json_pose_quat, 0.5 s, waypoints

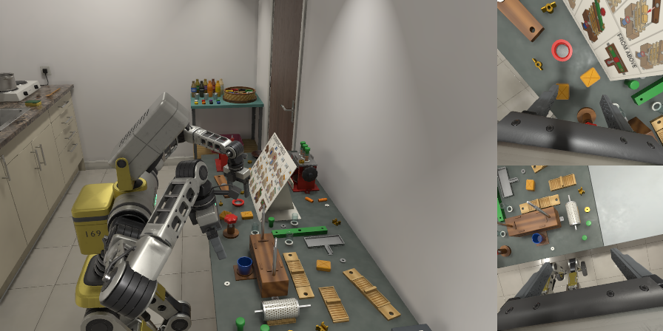R 295 -270 331, 29 0 -96, 0 -100 0, 110. L 431 318 134, 10 9 -99, 68 -73 0, 78. Base. Camera 235 -1031 911, 16 89 -43, 99 -17 2
{"right": {"position": [0.295, -0.270, 0.331], "rotation": [0.001, -0.989, 0.002, -0.148], "gripper": 0.110}, "left": {"position": [0.431, 0.318, 0.134], "rotation": [0.024, -0.929, -0.364, -0.065], "gripper": 0.078}, "base": [0.000, 0.000, 0.000]}

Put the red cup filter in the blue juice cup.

{"left": {"position": [0.440, 0.417, 0.112], "rotation": [0.006, -0.880, -0.475, -0.010]}}
